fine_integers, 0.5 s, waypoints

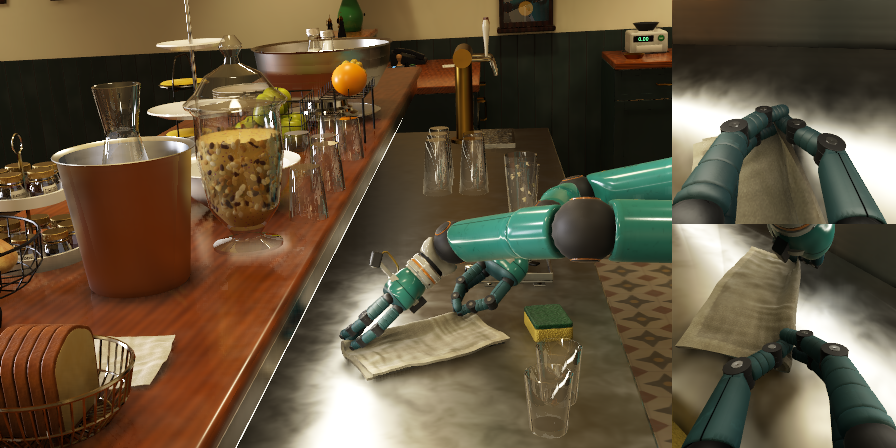R 594 20 30, 66 52 -55, 70 -68 20, 0, tips 0 1 144, 12 3 146, -12 15 146. L 777 142 31, 74 32 -59, 25 -95 -20, 0, tips 0 0 144, 12 -3 146, -12 -15 146. Camera 541 1584 638, 17 -95 -27, -99 -15 -6
59435,1969,3003,-23378,-11437,-13711,0,0,88,14432,1152,349,14644,-1152,1465,14570,77726,14249,3064,-25635,-2024,-12320,0,0,-44,14418,1151,-283,14634,-1152,-1450,14587

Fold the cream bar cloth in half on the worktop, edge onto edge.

59642,1721,2502,-23404,-11433,-13699,0,0,1914,13271,1152,-1276,13807,-1151,2,13985,77849,14049,2564,-25647,-2017,-12332,0,0,-1859,13239,1152,1308,13778,-1152,83,14011
